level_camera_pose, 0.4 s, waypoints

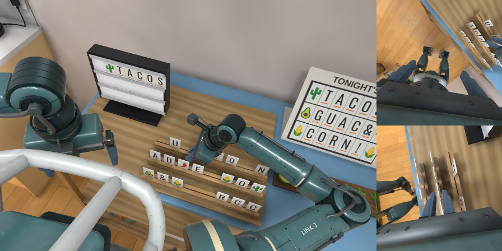R 53 693 408, -43 89 14, 31 0 95, 16. L -179 452 238, 0 100 0, 97 0 24, 110. Base. Camera 832, 5 80 60, 100 -7 0
R513673352457589514531500595016 L455613309500600500597500524110 B500500500

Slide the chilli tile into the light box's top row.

R514675351457589513530501595016 L455613310
